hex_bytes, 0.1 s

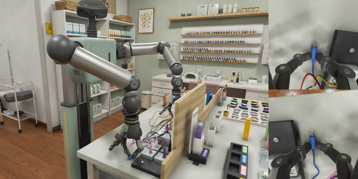R -7 455 721, 1 100 1, -85 0 53, 6, tips 0 -13 144, 23 97 134, 0 11 146, -23 98 134. L 282 455 1190, 0 100 -1, 87 0 -49, 7, tips 0 14 145, 23 -95 135, 0 -11 146, -23 -96 135. Base. Camera 1323, 0 23 97, 100 -1 0

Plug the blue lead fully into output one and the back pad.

800800800800800800FFF8008008008007EA8118008008008007F4808800800800800800800FFF80080080080080F808800800800800800800800800800
